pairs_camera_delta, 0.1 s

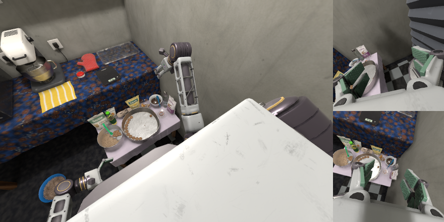R -14 -236 764, -32 8 94, 82 -47 32, 78. L -290 335 734, 81 -18 56, 46 79 -40, 112. Camera 1135, 0 -57 -82

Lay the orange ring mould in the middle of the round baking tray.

R: position x=+0 y=+3 z=+5 | L: position x=-1 y=+1 z=-1
